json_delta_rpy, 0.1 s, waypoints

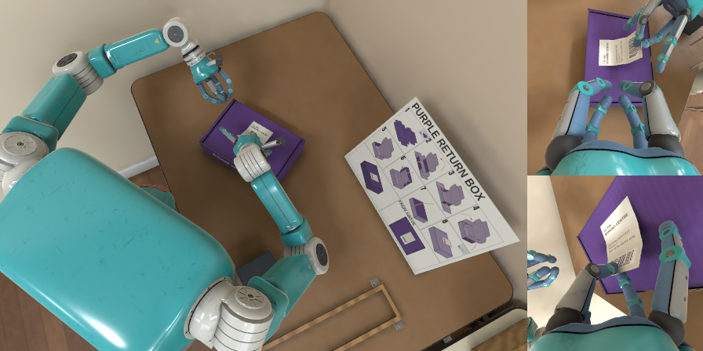R 433 -17 127, 48 43 -76, -85 1 -53, 0, tips 0 -3 122, 76 0 122, 0 6 123, -83 0 119. L 499 108 173, -14 -70 -70, -62 -49 62, 18, tips 0 16 123, 15 0 123, 0 -15 123, -15 0 123. Base. Camera 109 -288 1018, 27 18 -94, 54 -84 -1

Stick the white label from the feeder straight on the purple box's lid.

{"right": {"position": {"x": -0.7, "y": -0.2, "z": -2.0}, "thumb": {"thumb_x": 0.0, "thumb_y": 9.0, "thumb_z": -5.7}, "index": {"index_x": 0.8, "index_y": 0.0, "index_z": -0.6}, "middle": {"middle_x": 0.0, "middle_y": -15.4, "middle_z": -9.5}, "ring": {"ring_x": -2.3, "ring_y": 0.0, "ring_z": -1.3}}, "left": {"position": {"x": -0.2, "y": -3.3, "z": -1.4}, "thumb": {"thumb_x": 0.0, "thumb_y": 0.0, "thumb_z": 0.1}, "index": {"index_x": 0.0, "index_y": 0.0, "index_z": -0.2}, "middle": {"middle_x": 0.0, "middle_y": -0.3, "middle_z": -0.2}, "ring": {"ring_x": -0.5, "ring_y": 0.0, "ring_z": -0.1}}, "base": {"forward": -0.3, "left": -0.1, "turn_left": 0.1}}
